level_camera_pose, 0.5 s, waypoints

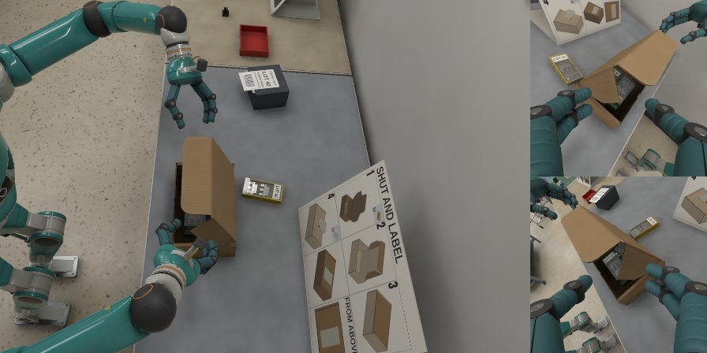R -42 831 352, 18 60 78, 81 36 -46, 66, tips 0 -42 146, 12 41 147, -12 41 147. L -62 831 662, 29 60 -75, -74 -35 -57, 65, tips 0 42 145, 12 -41 146, -12 -41 146. Base. Camera 1045, 11 85 52, 99 -13 0
R490708338518560578581536454066t500500500i500500500m500500500 L485708416529560425426465443065t500500500i500500500m500500500 B500500500

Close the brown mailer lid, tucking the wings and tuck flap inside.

R495706347510551585575552460066m500501500 L492707407521551416430448451066
